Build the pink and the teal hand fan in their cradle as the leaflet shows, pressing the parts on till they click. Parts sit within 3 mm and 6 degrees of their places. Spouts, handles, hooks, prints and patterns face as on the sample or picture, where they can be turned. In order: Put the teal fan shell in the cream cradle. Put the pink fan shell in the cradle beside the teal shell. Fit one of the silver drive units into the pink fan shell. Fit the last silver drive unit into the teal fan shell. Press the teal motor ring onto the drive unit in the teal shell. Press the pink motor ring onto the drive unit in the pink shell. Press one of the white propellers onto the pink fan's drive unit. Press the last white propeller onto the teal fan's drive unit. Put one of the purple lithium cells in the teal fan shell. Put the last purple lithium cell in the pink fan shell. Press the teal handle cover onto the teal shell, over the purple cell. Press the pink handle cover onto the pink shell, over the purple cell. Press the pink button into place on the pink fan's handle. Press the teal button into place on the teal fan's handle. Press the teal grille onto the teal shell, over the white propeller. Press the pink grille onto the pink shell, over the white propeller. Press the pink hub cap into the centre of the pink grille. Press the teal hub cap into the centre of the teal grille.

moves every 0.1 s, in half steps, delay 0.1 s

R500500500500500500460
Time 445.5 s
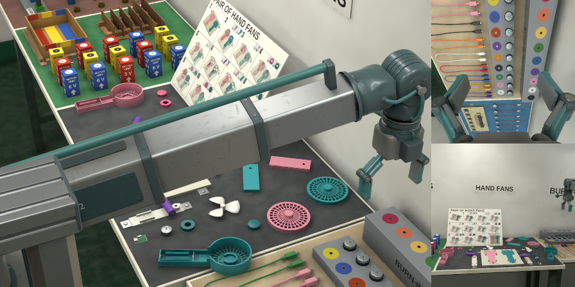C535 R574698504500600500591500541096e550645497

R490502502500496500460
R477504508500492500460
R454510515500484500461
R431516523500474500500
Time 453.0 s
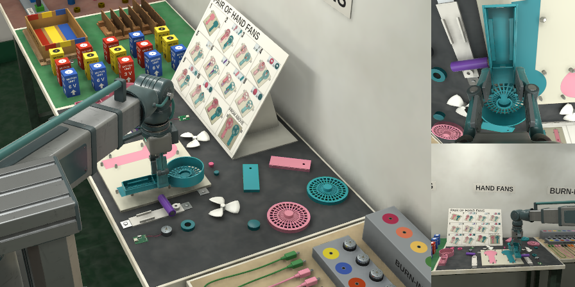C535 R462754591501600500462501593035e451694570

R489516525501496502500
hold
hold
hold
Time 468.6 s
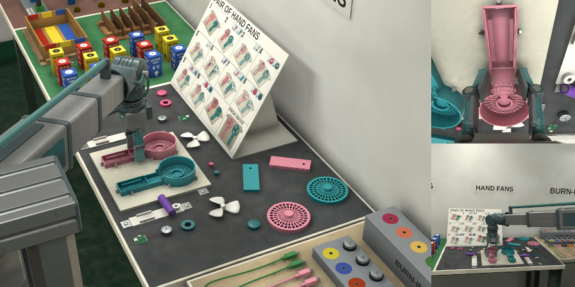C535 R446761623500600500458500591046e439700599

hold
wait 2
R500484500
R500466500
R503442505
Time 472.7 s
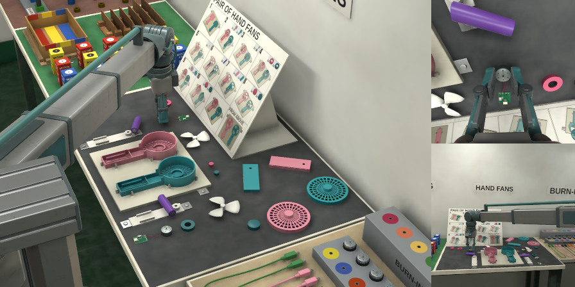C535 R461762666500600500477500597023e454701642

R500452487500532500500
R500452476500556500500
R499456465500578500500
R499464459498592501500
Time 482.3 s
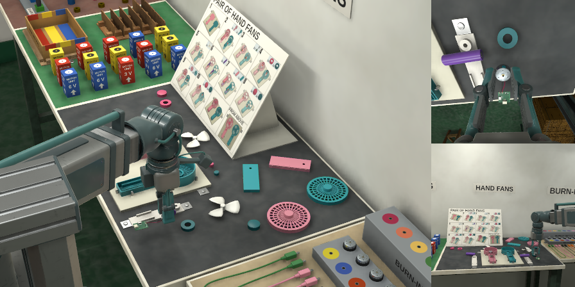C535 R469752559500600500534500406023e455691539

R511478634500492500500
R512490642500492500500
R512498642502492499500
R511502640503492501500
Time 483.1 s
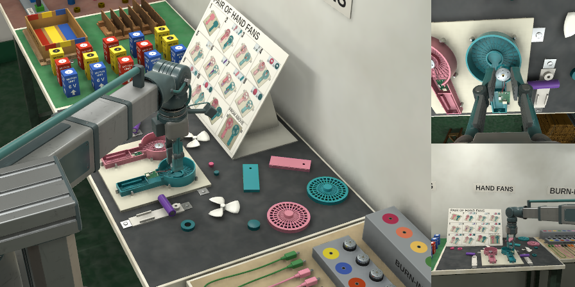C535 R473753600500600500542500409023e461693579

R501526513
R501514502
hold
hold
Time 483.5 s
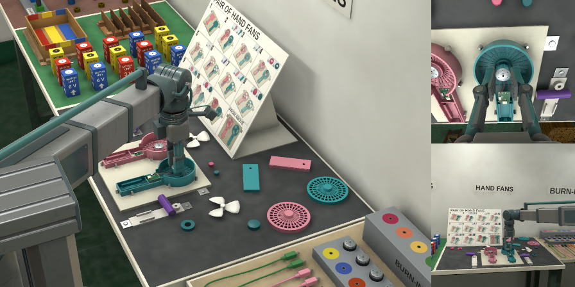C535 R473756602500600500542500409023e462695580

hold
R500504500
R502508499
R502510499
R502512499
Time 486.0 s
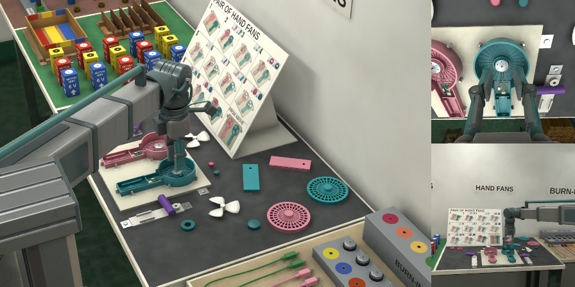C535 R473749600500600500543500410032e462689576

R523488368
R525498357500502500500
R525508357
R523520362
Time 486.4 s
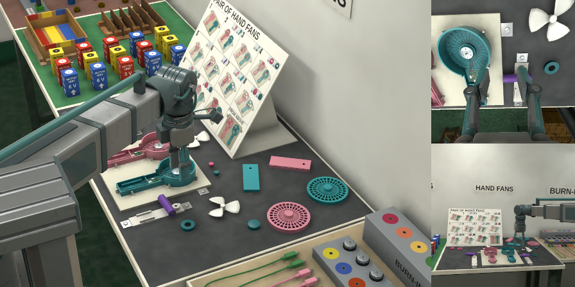C535 R477747578500600500542500409042e464687555

R519538383
R516554411
R510558445
R505550472
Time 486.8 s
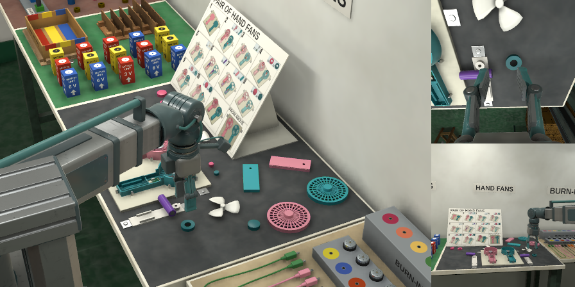C535 R480753559500600500541500409042e465694539

R501530488
R501514497
hold
hold
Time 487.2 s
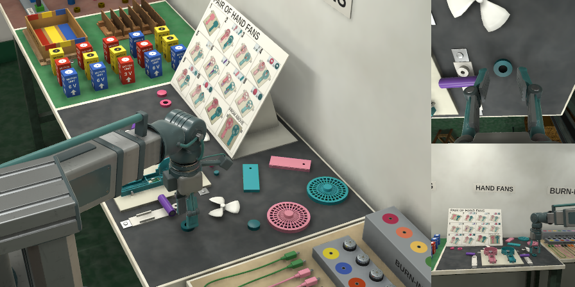C535 R481759557500600500541500409042e465697538

hold
R500506500
R500514500
R500520500
R498522501
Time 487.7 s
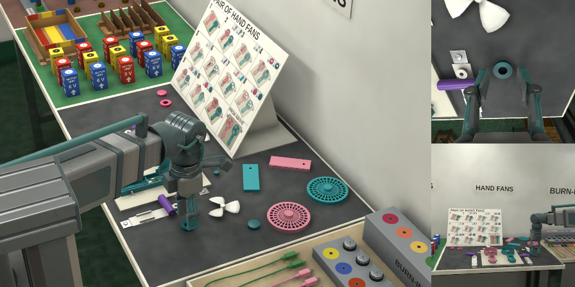C535 R481760557500600500541500409042e465698538

R498518501
R500514500
R500508500
hold
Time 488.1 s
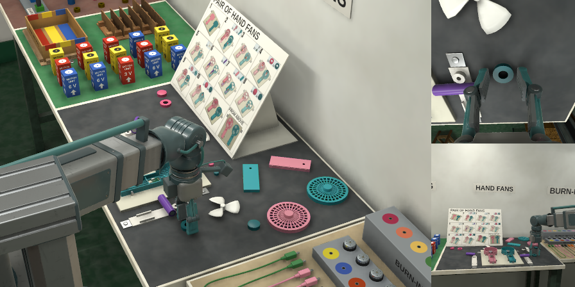C535 R481763557500600500541500409042e465701538

R500502500
R500502500500502500477
hold
R500500500
hold
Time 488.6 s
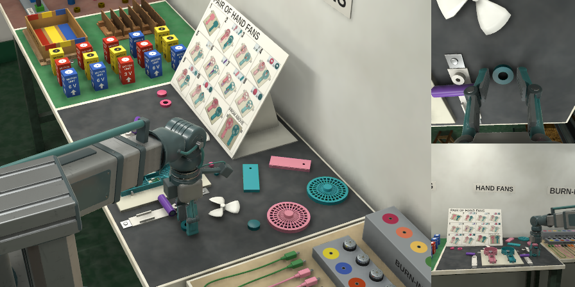C535 R481763557500600500541500409034e465701538

hold
hold
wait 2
R501482502
R499464507
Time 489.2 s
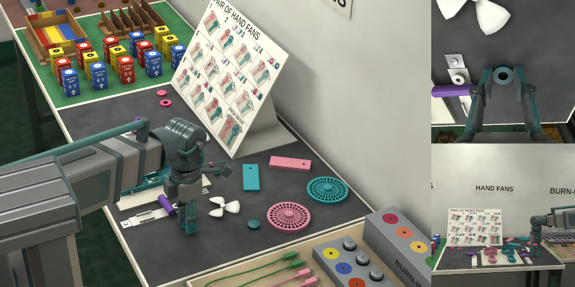C535 R481763557500600500541500409031e465700538

R494444531
R488436560
R484446600
R480464628
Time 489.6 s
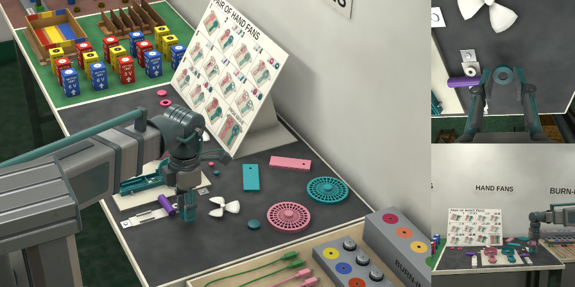C535 R480754563500600500541500409031e464692546

R474482646
R473494651
R474506640
R478514620
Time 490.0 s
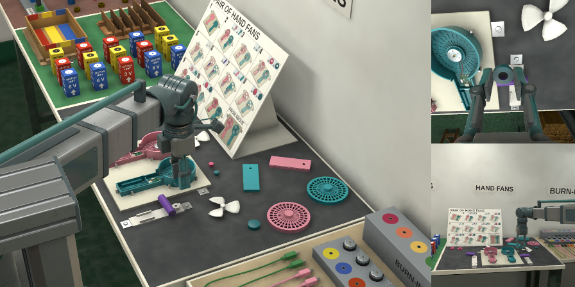C535 R475751587500600499541499409031e463691569

R486524584
R492530550
R496524524
hold
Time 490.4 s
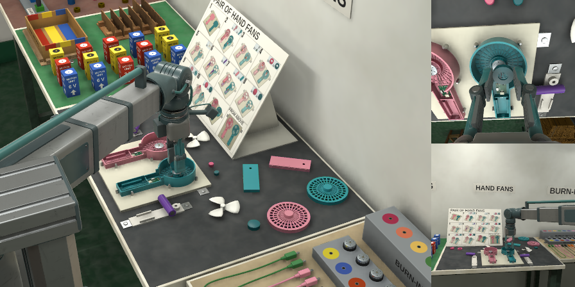C535 R473755601500600499541499409031e462695580

hold
hold
hold
R502504499
R500508500500498500500
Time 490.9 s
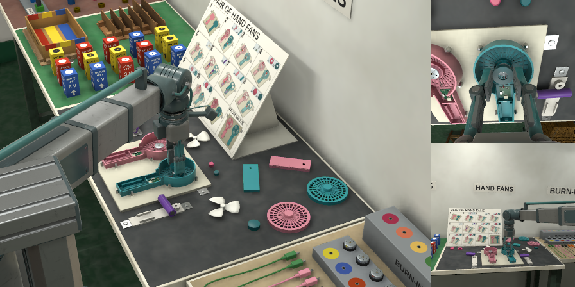C535 R473756602500600500541500409031e462695580

R500514500
R500518500
R500518500
R500518500
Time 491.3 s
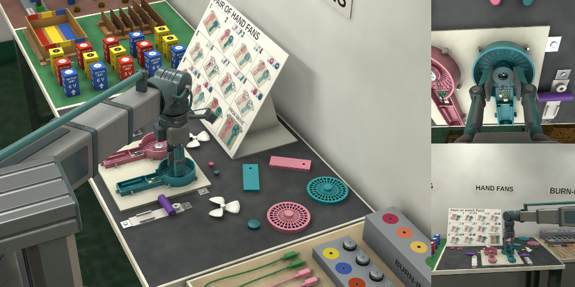C535 R473758602500600500541500409031e462697580

R500518500
R500518500
hold
hold
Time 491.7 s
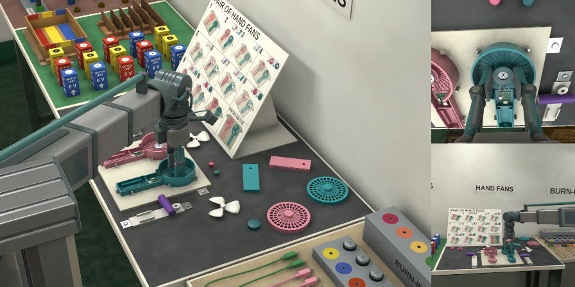C535 R473759602500600500541500409031e462698580

hold
R500522500
R500524500
R500524500
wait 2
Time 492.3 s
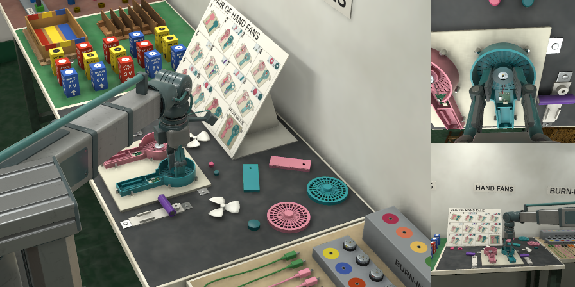C535 R473759602500600500541500409031e462699580

R500512500
R500502500
R500498500
R500498500499500503510
R498498501500500500508
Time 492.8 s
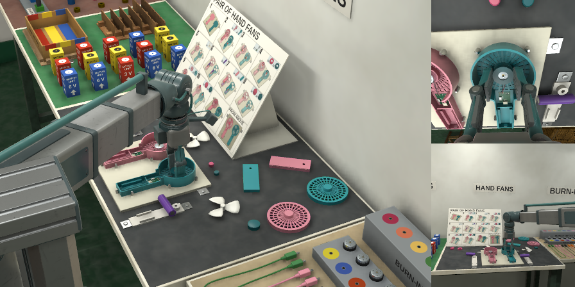C535 R473759602500600500541500409031e462698580

R500500500500500500500
R500500500
hold
hold
R500480500
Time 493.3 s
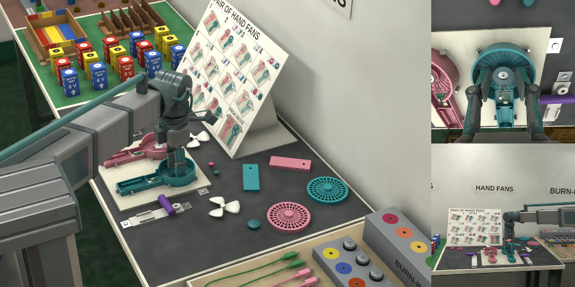C535 R473759602500600500541500409039e462698580

R500460504
R496442524
R493438552500500500503
R486454594
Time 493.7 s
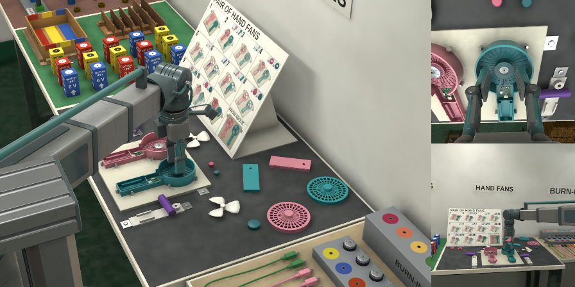C535 R473752604500600500541500409039e461691583

R483474631
R480492654
R478500664
R478500664
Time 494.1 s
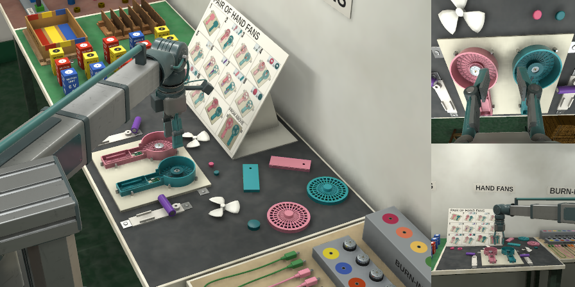C535 R470748625500600500541500409042e460689606

R476500663
R478500662
R478500662
R478502662
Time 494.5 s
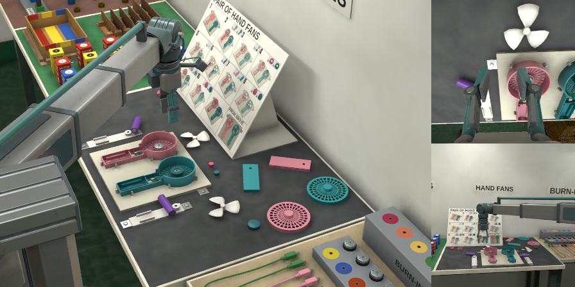C535 R466748653500600500541500409042e458689633

R479506659
R480526643
R484544619
R490554579
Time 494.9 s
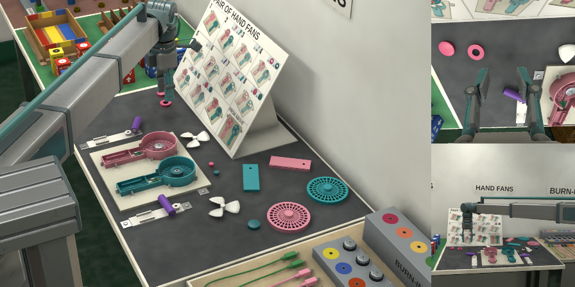C535 R462750679500600500541500409042e455692658

R494550545
R497534517
hold
hold
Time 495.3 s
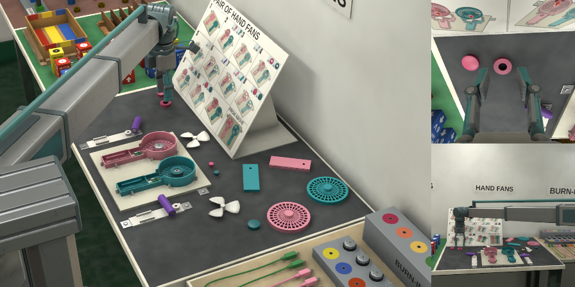C535 R462758687500600500541500409042e455698663

hold
hold
R500508500
R500516500500502500500
R500522500
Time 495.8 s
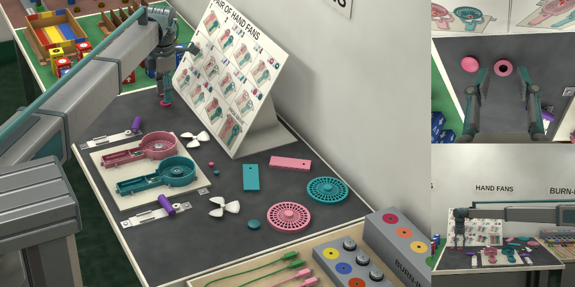C535 R461758687500600500541500409042e455699663

R502524499
R502520499
R500516500
R500510500
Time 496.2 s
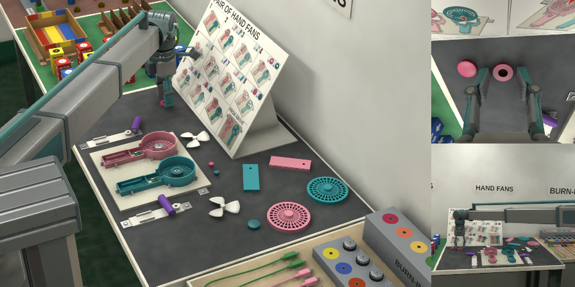C535 R462762687500600500541500409042e455702663

R500506500
R500504500
R500502500500500500477
hold
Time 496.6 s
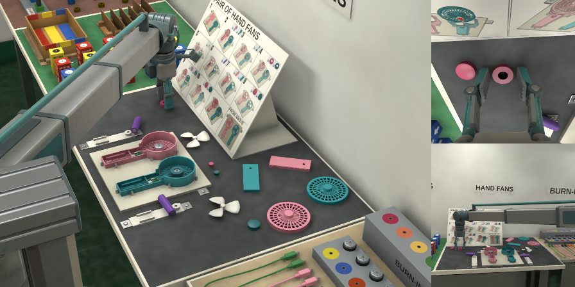C535 R462763687500600500541500409042e455703663

hold
hold
hold
hold
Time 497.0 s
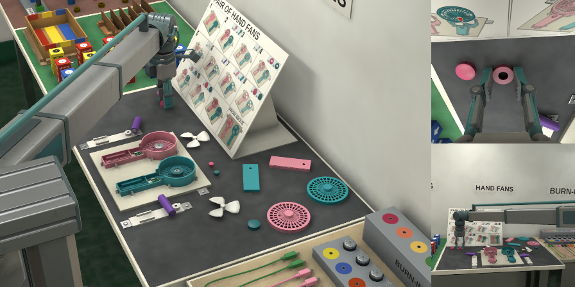C535 R462763687500600500541500409030e455703663

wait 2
R499484498
R501466493
R499444470
R499434441
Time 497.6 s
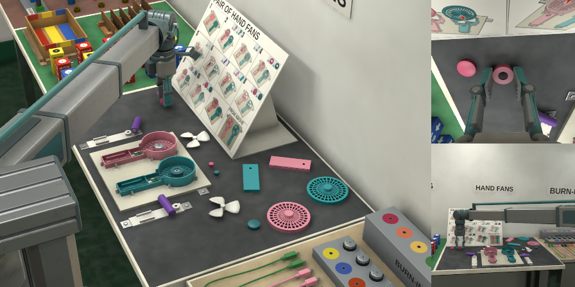C535 R462759686500600500541500409030e455699662

R497442402
R496462372
R496482352
R498492347
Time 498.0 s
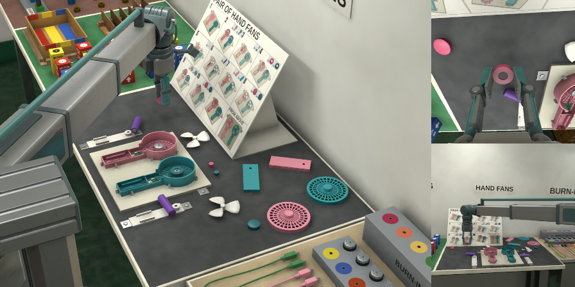C535 R461751666500600500541500409030e454692642

R499498344
R498502347
R498508360
R498514380
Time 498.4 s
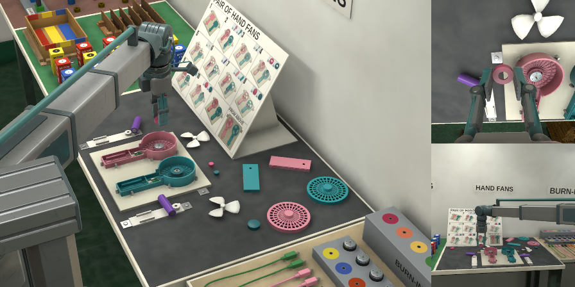C535 R461751641500600501541501409030e453692617

R498524415
R499530450
R499524478
hold
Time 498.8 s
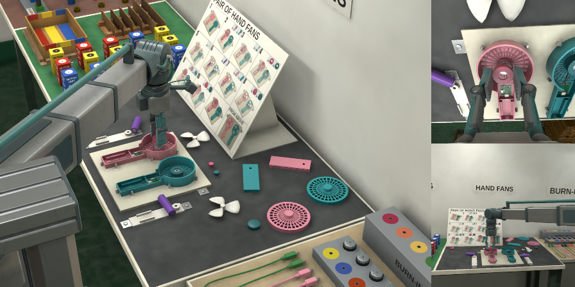C535 R461755629500600500541500409030e452695606

hold
hold
R500504500
R500508500
R502510499500498500500
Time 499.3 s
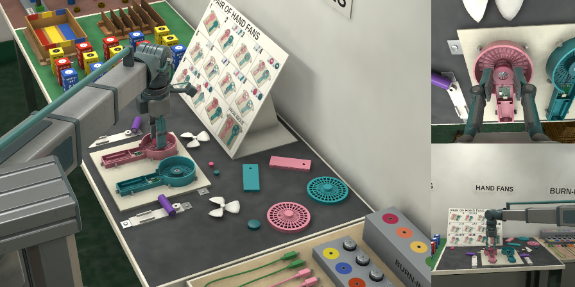C535 R461756629500600500541500409030e452696606

R502512499
R500512500
R500512500
R500512500
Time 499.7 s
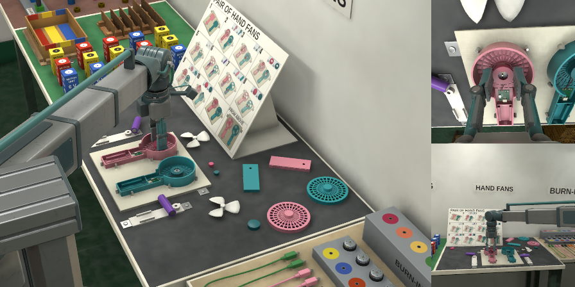C535 R461758629500600500541500409030e452698606

R500514500
R500516500
R500520500
hold
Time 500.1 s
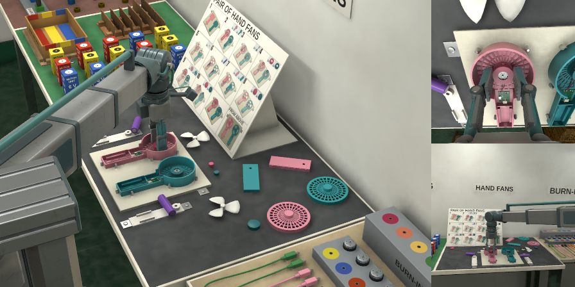C535 R461759629500600500541500409030e452699606

hold
R500524500
R500528500
hold
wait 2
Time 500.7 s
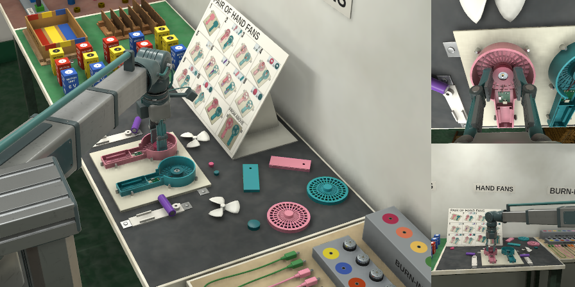C535 R461759629500600501541501409031e452699606

hold
R500512500
R500502500
R500500500
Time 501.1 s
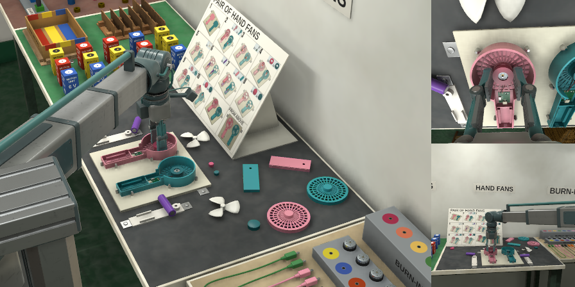C535 R461759629500600500541500409030e452699606

R500498500500500500510
R500500500500500500509
hold
hold
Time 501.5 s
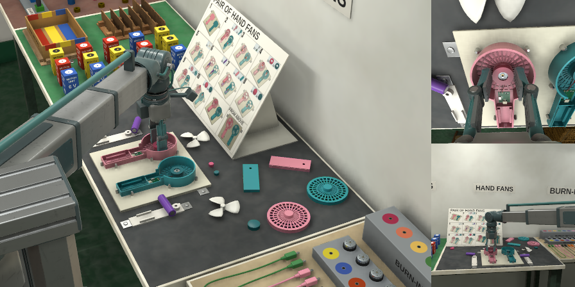C535 R461759629500600500541500409039e452699606

R500498500
R500492500
R500486500
R500484500
R500488500
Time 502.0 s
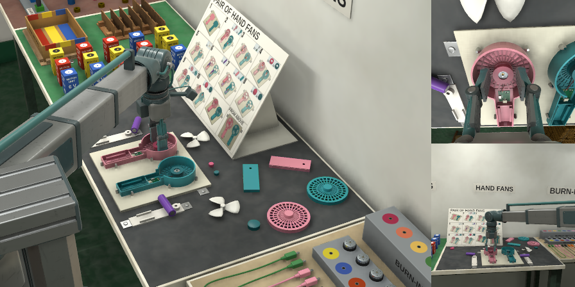C535 R461758629500600500541500409039e452697606

hold
R500498500
R500500500500500500473
hold
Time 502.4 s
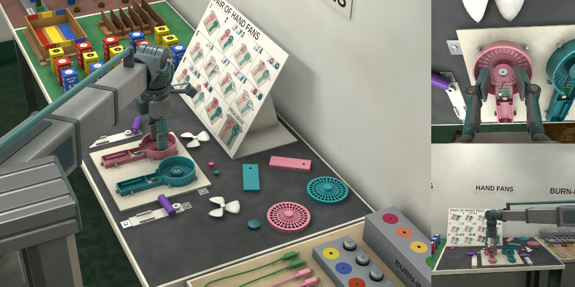C535 R461756629500600500541500409039e452696606

hold
hold
hold
hold
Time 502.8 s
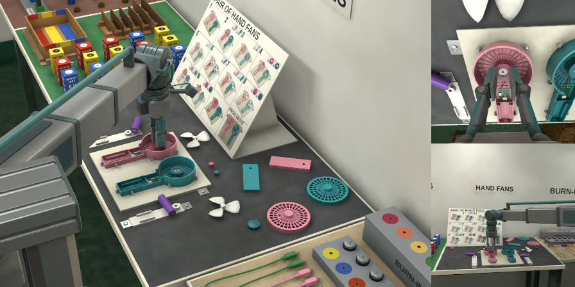C535 R461756629500600500541500409012e452696606

hold
R500502500
R500506500
R500512500
R500516500
R500520500
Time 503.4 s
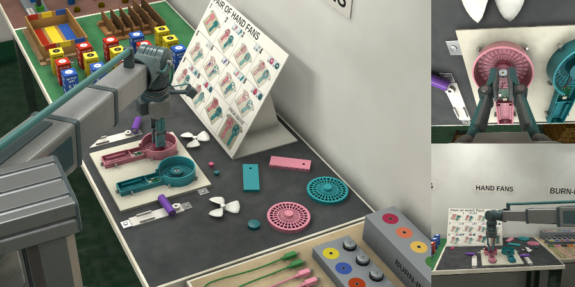C535 R461757629500600500541500409012e452697606

R500528500
R500534500
R500540500
R500540500
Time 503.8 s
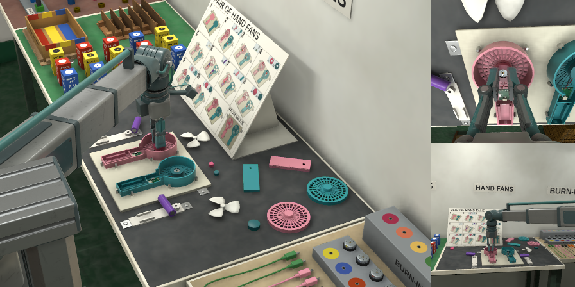C535 R461758629500600501541501409013e452698606

R500540500
hold
hold
R500520500496500502505
R500502500
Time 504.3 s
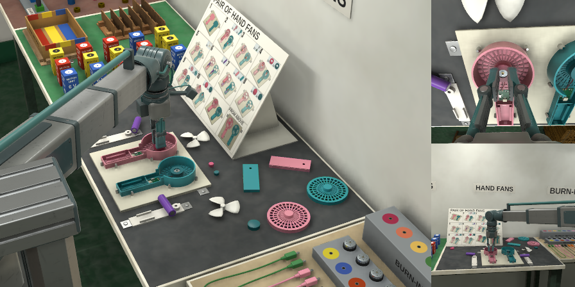C535 R461758629500600501541501409013e452698606

R500486500
R505472502500502500500
R527460510500512500500
R555460523500524500540
